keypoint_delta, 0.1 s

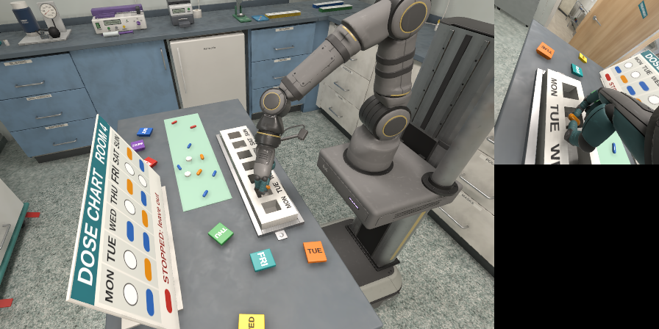R 32 503 461, 0 100 1, -38 1 -93, 2, tips 15 27 90, 16 46 92, 6 37 53. Base. Camera 536, -2 67 74, 100 2 0

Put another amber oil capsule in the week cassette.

R500499499503500505499501497t500498500i500502500m500500501 B500500500
